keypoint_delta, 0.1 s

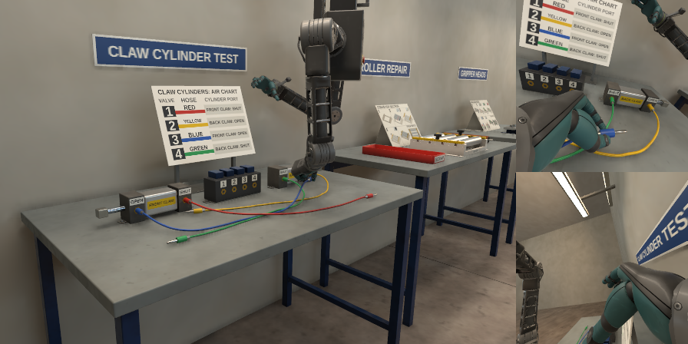R 43 18 1755, 11 41 -90, -72 -60 -36, 96, tips 15 -12 123, 21 106 124, 4 106 125, -13 107 122. L 192 328 1412, 39 69 61, 84 0 -54, 2, tips 15 -34 124, 16 -59 126, 6 -44 65, -10 -42 57. Base. Camera 413, 0 21 98, 100 -1 0

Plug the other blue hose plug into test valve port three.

Rt500500500i500500500m500500500r500500500 L490492487473500519478500509t501484495i503517494m500499498r500500500 B500500500
